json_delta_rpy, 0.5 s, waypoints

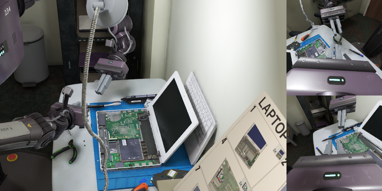R 342 34 145, 5 93 -36, 100 -5 -1, 14. L 380 120 157, -20 -88 -44, -94 30 -17, 4. Base. Camera 718 -893 916, -14 79 -59, 98 21 4

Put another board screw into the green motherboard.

{"right": {"position": {"x": 3.8, "y": -4.3, "z": -40.8}, "rotation": {"roll": -33.0, "pitch": 2.0, "yaw": -1.0}}, "left": {"position": {"x": 52.0, "y": 25.9, "z": -36.6}, "rotation": {"roll": 27.1, "pitch": -11.8, "yaw": -19.9}, "grip": 0.04}, "base": {"forward": 0.1, "left": 0.1, "turn_left": 0.0}}
